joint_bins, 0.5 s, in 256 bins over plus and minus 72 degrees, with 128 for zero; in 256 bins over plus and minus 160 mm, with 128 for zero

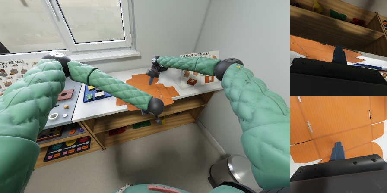R joints 89 27 -101 70 118 -81 28, 898 -98 816, -31 29 -91, -12 93 34, 0. L joints 93 18 -112 129 51 -94 130, 576 -45 815, 55 15 -82, -26 97 0, 0. Torso joints 586. Base. Camera 148 -7 1350, 73 -4 -68, -6 -100 0

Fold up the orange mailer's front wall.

125 128 129 125 126 126 122 0 127 128 127 128 127 128 128 0 127 128 128 128
